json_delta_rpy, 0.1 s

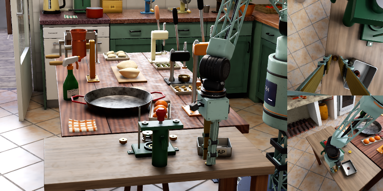R 639 581 797, 0 0 -100, 1 -100 0, 32. Camera 1190 2127 1562, -18 -93 -31, -98 18 1

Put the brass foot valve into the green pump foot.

{"arm": {"grip": 0.00}}
